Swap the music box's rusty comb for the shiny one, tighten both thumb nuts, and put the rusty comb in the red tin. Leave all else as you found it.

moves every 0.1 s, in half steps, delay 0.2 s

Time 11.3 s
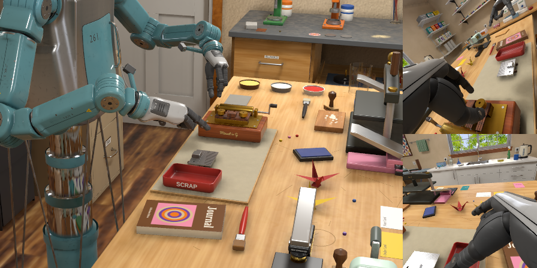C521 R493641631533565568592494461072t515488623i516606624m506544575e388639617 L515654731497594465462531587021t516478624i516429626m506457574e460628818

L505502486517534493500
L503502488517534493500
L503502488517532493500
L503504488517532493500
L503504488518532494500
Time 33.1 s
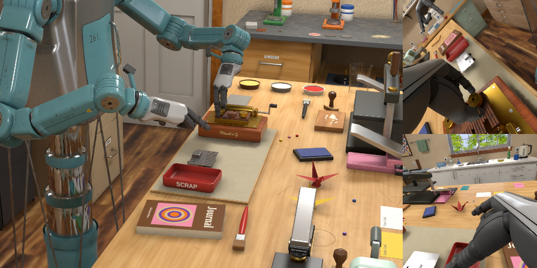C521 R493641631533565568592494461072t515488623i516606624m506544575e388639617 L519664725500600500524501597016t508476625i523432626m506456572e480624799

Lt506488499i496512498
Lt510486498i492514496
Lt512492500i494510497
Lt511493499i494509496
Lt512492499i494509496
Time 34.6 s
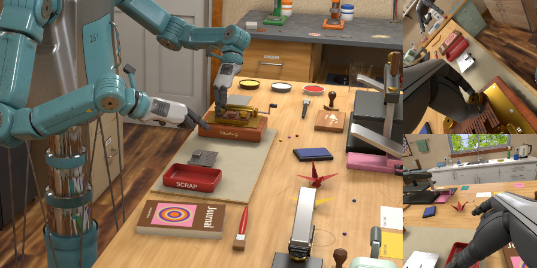C521 R494641631533565568592494461072t515488623i516606624m506544575e388639617 L519664725500600499524501597012t517472625i515435626m506456572e480624799

Lt490501500i509499500
Lt484496500i514504500
Lt484492500i514508500
Lt492491500i507509500
Lt503489499i499511498
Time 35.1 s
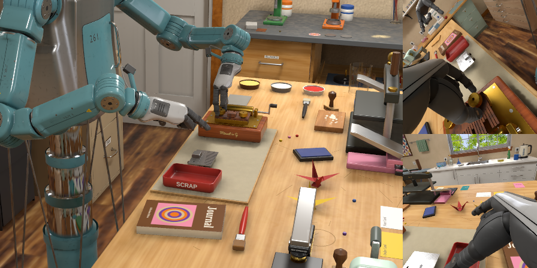C521 R493641631533565568592494461072t515488623i516606624m506544575e388639617 L519664725500600500524501597015t504474625i527434626m506456572e480624799

Lt510486498i493513496
Lt511487498i493513496
Lt511493500i494509497
Lt512493499
Lt512492498i493509496
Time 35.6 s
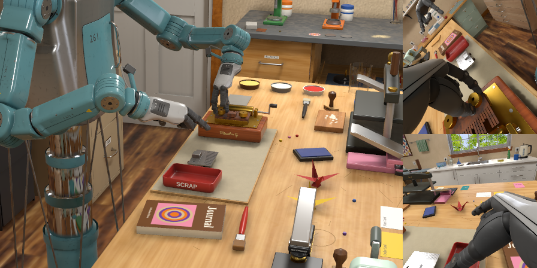C521 R493641631533565568592494461072t515488623i516606624m506544575e388639617 L519664725500600500524501597001t502465624i529443625m506456572e480624799

Lt512491497
Lt512489496i493510495
Lt512488496i494511495
Lt511487496i494512495
Lt510486496
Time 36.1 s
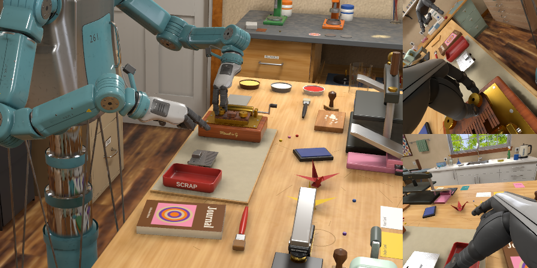C521 R493641631533565568592494461072t515488623i516606624m506544575e388639617 L519664725500600499524501597008t509470625i522438626m506456572e480624799

Li499514496
Lt502503500i499497500
Lt501506500i499495500
Lt499505500i501495500
Lt492503500i506498500
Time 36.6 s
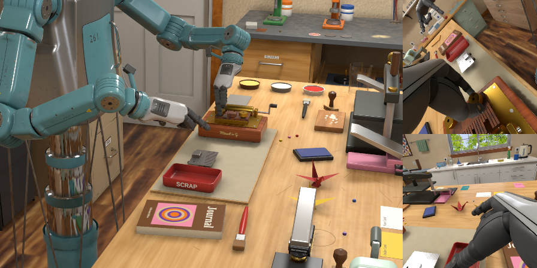C521 R494641631533565568592494461072t515488623i516606624m506544575e388639617 L519664725500600499524501597012t517473625i515435626m506456572e480624799

Lt486498500i513502500
Lt483493500i515506500
Lt489491500i511508500
Lt498490499i502510499
Lt508487499i495513497
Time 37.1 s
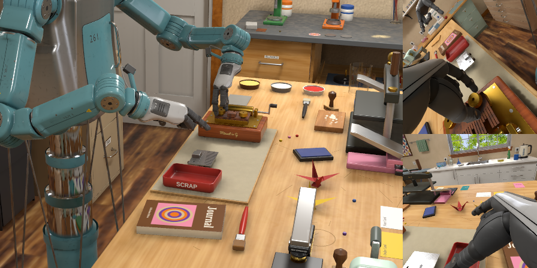C521 R493641631533565568592494461072t515488623i516606624m506544575e388639617 L519664725500600500524501597012t501473625i530435626m506456572e480624799

Lt511486498i492514496
Lt512492499i494510497
Li494509497
Lt512492498i494509496
Lt512491497i493509495
